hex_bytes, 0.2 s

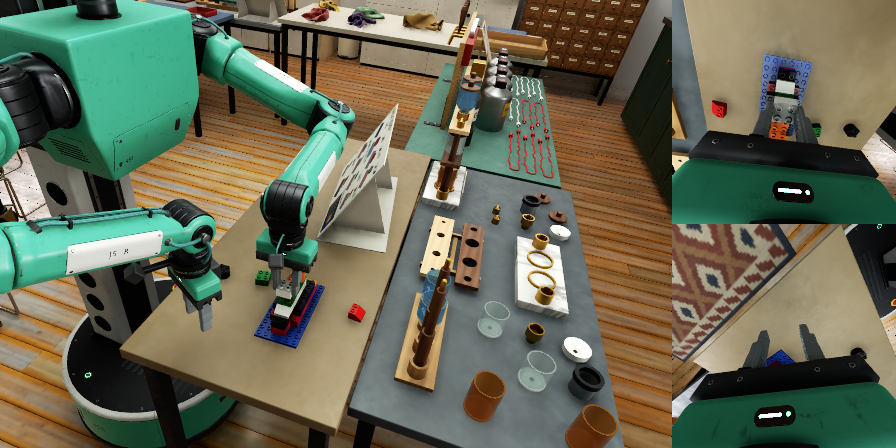R -209 642 558, -1 100 -1, -67 0 74, 45. L -53 644 650, -1 100 -1, -95 -1 30, 30. Base. Camera 1475, 5 59 81, 100 -8 0

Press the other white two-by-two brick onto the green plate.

80080080080080080096F7F27F6872800800800FFF800800800
